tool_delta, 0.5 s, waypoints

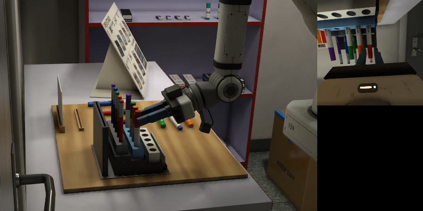R -21 476 1158, -91 34 -22, 24 1 -97, 23. Base. Camera 630, 2 36 93, 100 -4 0

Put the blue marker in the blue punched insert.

R500497484501504502496 B500500500
